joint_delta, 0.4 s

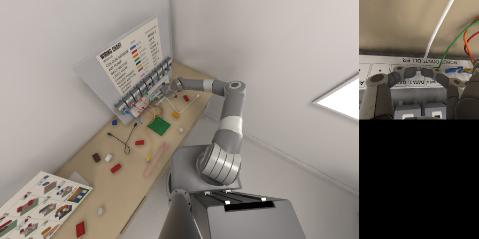R joints 31 92 68 87 -85 27 -109, 731 282 80, 32 63 -71, -87 50 5, 9, tips 0 -19 158, 30 126 156, 0 14 161, -30 126 155. Torso joints 852. Base. Head -4 62. Camera 3 151 922, 47 -3 -88, -7 -100 0

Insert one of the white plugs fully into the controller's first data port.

R494515514482524518464491t500510495i500500500m500485491r500499501 B500500500 E501500
